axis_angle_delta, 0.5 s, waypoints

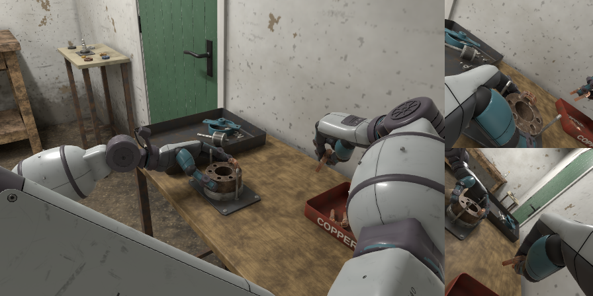R 809 -113 135, 29 36 -89, 2 92 38, 0, tips 17 52 152, 25 66 154, 9 56 78. L 650 85 48, 40 -82 -41, -90 -44 -2, 86, tips 25 -5 154, 31 -112 155, 8 -112 154. Camera 194 -507 532, 54 69 -48, 79 -61 1

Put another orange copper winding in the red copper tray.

right position: 4.5 -5.8 -7.8; rotation: 0.49 0.05 -0.87 10.0; gripper: 0.0; thumb: 0.5 0.4 -0.1; index: 0.1 -0.4 -0.2; middle: 0.0 0.0 0.0
left position: 0.1 0.0 -1.0; rotation: -0.22 0.97 0.13 1.6; gripper: 7.1; thumb: 0.0 -4.9 -0.8; index: -0.2 3.0 -0.2; middle: -0.3 1.7 -0.1
